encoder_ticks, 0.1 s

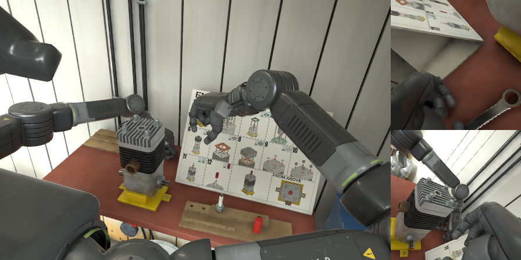R joints 120 69 -89 114 118 -55 -15, 455 -185 272, 13 23 -96, 48 84 26, 16, tips 15 25 124, 15 69 125, 7 43 74, -10 41 66, -21 40 59. L joints 90 6 -93 36 120 -58 -72, 663 2 1, 12 0 -99, -4 100 0, 12, tips 17 -28 105, 17 -67 108, 6 -43 74, -10 -40 66, -21 -39 60. Torso joints 185. Base. Camera -107 -326 633, 82 23 -52, 30 -95 5
3417,2836,1039,3348,3395,1421,1874,16,15,25,124,15,69,125,7,43,74,-10,41,66,-21,40,59,3077,2120,994,2457,3417,1387,1230,12,17,-28,105,17,-67,108,6,-43,74,-10,-40,66,-21,-39,60,185,0,0,2048

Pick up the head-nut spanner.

3417,2836,1039,3347,3396,1420,1873,16,15,24,124,15,69,125,6,43,74,-10,41,65,-21,40,59,3074,2120,995,2454,3417,1387,1226,14,17,-26,108,17,-67,108,6,-44,74,-10,-40,66,-21,-39,60,185,0,0,2048
